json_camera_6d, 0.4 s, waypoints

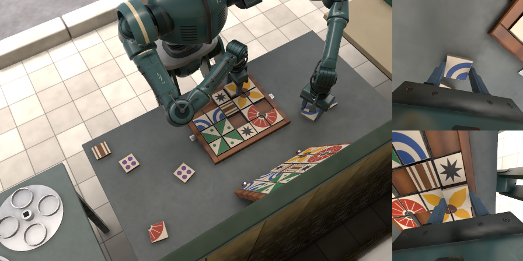R 149 -174 1445, 4 50 87, -50 -74 45, 55. L 444 -75 1409, 5 50 87, -77 -53 35, 55. Base. Camera 1220, -3 -50 -87
{"right": {"position": [0.149, -0.174, 1.445], "rotation": [-0.863, 0.456, -0.220, -0.504, -0.738, 0.448], "gripper": 0.055}, "left": {"position": [0.444, -0.075, 1.409], "rotation": [-0.632, 0.686, -0.360, -0.773, -0.532, 0.345], "gripper": 0.055}, "base": [0.000, 0.000, 0.000]}

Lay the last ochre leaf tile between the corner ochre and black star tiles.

{"right": {"position": [0.151, -0.167, 1.455], "rotation": [-0.863, 0.454, -0.223, -0.505, -0.744, 0.438], "gripper": 0.047}, "left": {"position": [0.444, -0.075, 1.409], "rotation": [-0.633, 0.686, -0.360, -0.773, -0.532, 0.345], "gripper": 0.047}, "base": [0.000, 0.000, 0.000]}
